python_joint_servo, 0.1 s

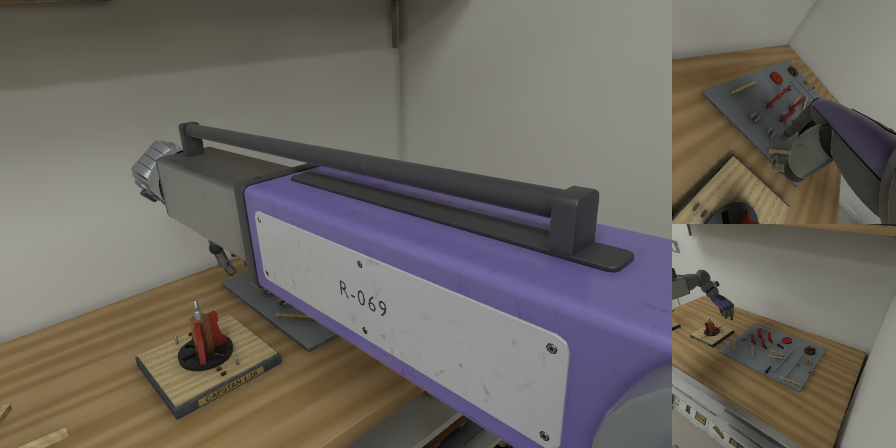R joints -1 89 203 -37 -83 82, 770 -89 132, -1 0 -100, 21 -98 0, 7, tips 15 29 122, 16 66 123, 7 36 87, -9 31 78, -18 32 70. Torso joints 698. Base. Camera 50 214 498, 75 -54 -37, -61 -79 -7
arm.servo_j([-0.024, 1.549, 0.203, -0.640, -1.448, 1.430])
arm.gripper.move(0.007)
arm.move_thumb(0.015, 0.029, 0.122)
arm.move_index(0.016, 0.066, 0.123)
arm.move_middle(0.007, 0.036, 0.087)
arm.move_ring(-0.009, 0.031, 0.078)
arm.move_little(-0.018, 0.032, 0.070)
torso.move(0.698)
base.move(0.000, 0.000, 0.000)

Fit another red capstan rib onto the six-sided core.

arm.servo_j([0.069, 1.532, 0.196, -0.563, -1.168, 1.074])
arm.move_thumb(0.015, 0.030, 0.121)
arm.move_ring(-0.009, 0.031, 0.077)
